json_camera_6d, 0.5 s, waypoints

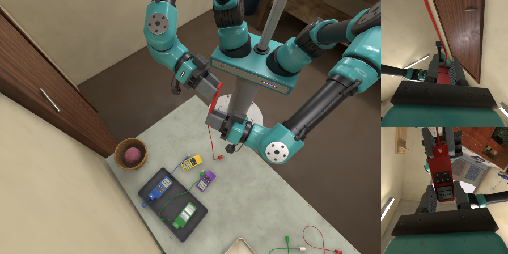R 65 -106 525, 75 66 -1, 43 -47 77, 39. L 67 -31 577, -88 -42 21, -42 48 -77, 25. Camera 805, -3 -43 -90
{"right": {"position": [0.065, -0.106, 0.525], "rotation": [-0.503, 0.582, 0.639, 0.428, -0.475, 0.769], "gripper": 0.039}, "left": {"position": [0.067, -0.031, 0.577], "rotation": [-0.222, 0.770, 0.598, -0.415, 0.480, -0.773], "gripper": 0.025}}

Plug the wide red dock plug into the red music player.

{"right": {"position": [0.065, -0.106, 0.526], "rotation": [-0.504, 0.581, 0.640, 0.428, -0.476, 0.769], "gripper": 0.029}, "left": {"position": [0.067, -0.031, 0.577], "rotation": [-0.222, 0.771, 0.597, -0.414, 0.480, -0.773], "gripper": 0.040}}
